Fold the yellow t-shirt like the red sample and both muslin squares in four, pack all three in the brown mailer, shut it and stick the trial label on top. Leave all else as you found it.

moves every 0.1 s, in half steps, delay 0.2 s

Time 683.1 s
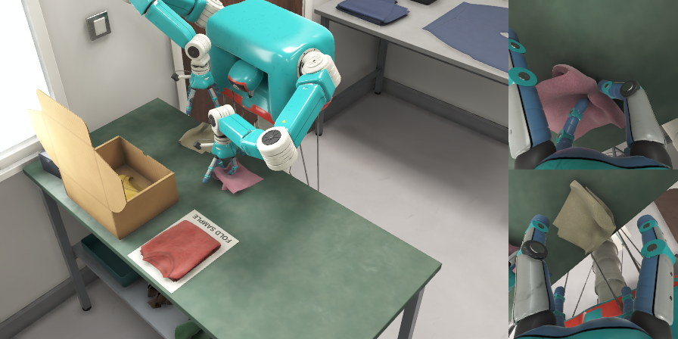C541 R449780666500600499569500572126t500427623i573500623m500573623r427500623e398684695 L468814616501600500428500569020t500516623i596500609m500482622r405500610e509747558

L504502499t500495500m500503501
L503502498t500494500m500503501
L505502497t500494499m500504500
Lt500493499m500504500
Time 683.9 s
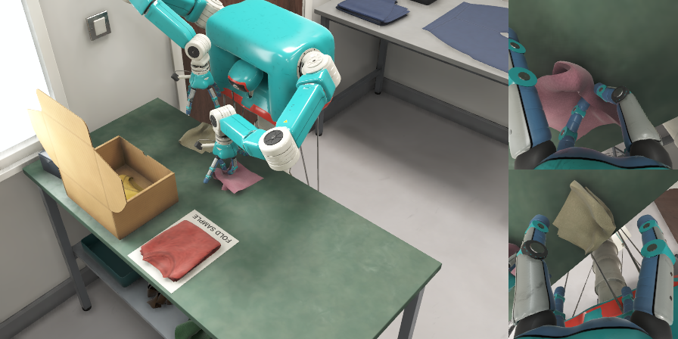C541 R449780667500600499569500572126t500427623i573500623m500573623r427500623e398684695 L469814615500600500428500569009t500510625i596500609m500488623r405500610e510747557

Lt500467471i494500505m500538461r504500504
Lt500470474i494500505m500536464r505500504
Li495500504r505500504
Li495500504r505500504
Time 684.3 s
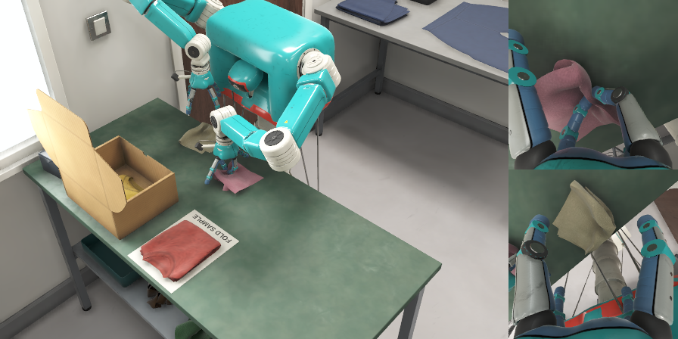C541 R449780667500600499569500572126t500427623i573500623m500573623r427500623e398684695 L470814614500600501428500569000t500505622i592500612m500492620r409500613e511747557

Li494500504
hold
Lr502500501
Li496500502
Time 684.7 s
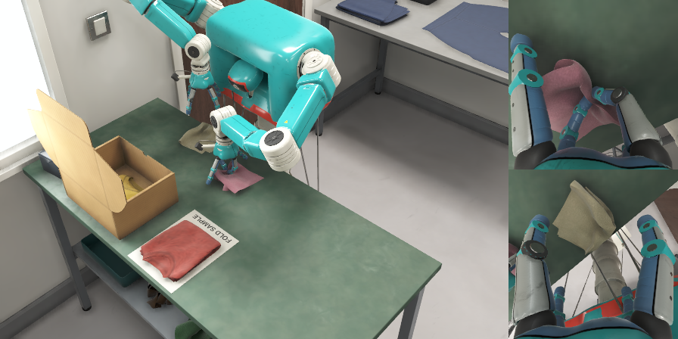C541 R449780667500600499569500572126t500427623i573500623m500573623r427500623e398684695 L470814614500600501428500569000t500505622i586500617m500492620r414500617e511747557

Li496500502
L502494499i496500502r503500502
L503482498i496500502r504500502
L505466497i496500502
L507456495498500501500i496500502m500535465r502500501
L508450494r502500501
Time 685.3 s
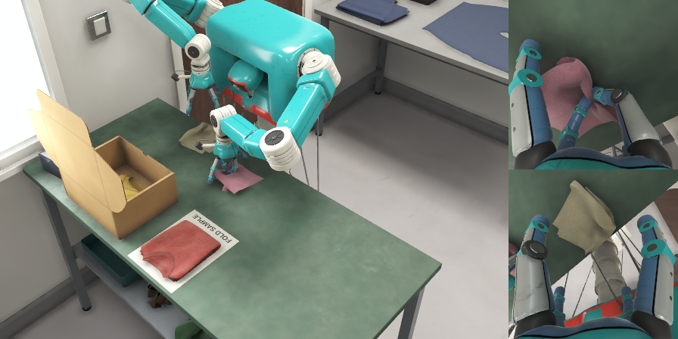C541 R449780666500600499569500572126t500427623i573500623m500573623r427500623e398684695 L470813614501600500428500569000t500504622i580500620m500492620r417500619e511746556

L510446493500498500500i498500501r503500501
L512442489500494500500
L515438482500492500500i499500500
L517438478500490500500r502500501
